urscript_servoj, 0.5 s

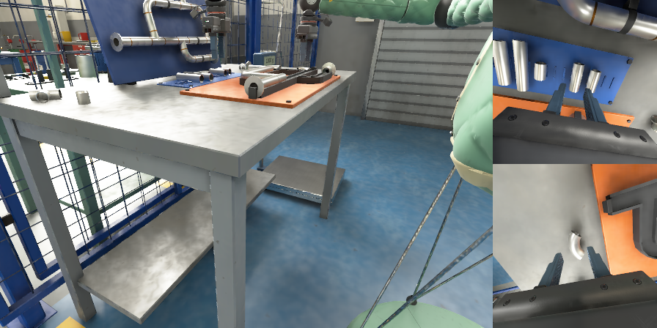R joints 83 72 -78 103 -92 95 -155, 726 -532 860, 0 0 -100, -10 99 0, 46. L joints 101 -3 -106 56 109 -83 64, 918 -214 879, -2 0 -100, 14 -99 0, 34. Torso joints 503. Camera 182 568 943, 55 -72 -43, -79 -61 1
servoj([1.4446, 1.2616, -1.3660, 1.8013, -1.6000, 1.6560, -2.7126]) # right
rq_move(148) # right
servoj([1.7668, -0.0449, -1.8511, 0.9725, 1.9068, -1.4453, 1.1114]) # left
rq_move(176) # left
set_torso([0.503])

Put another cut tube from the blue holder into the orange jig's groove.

servoj([1.7447, -0.0564, -1.8597, 0.9526, 1.8828, -1.4257, 1.1389]) # left
